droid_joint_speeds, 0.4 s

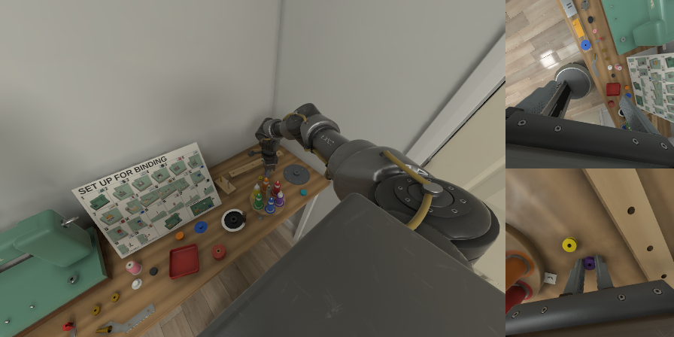R joints 74 37 -125 43 -48 21 -131, 569 -516 13, 0 0 -100, 86 -51 0, 19. L joints 151 40 -122 131 -69 40 -133, 380 280 482, 0 0 -100, 78 -62 0, 110. Torso joints 810. Base. Camera 112 -50 745, 53 -43 -73, -63 -78 0

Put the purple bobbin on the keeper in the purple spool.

[0.14, 0.11, 0.03, 0.24, -0.09, -0.10, 0.03, 0.91, 0.00, 0.00, 0.00, 0.00, 0.00, 0.00, 0.00, 0.00, 0.000, 0.000, 0.000, 0.000]
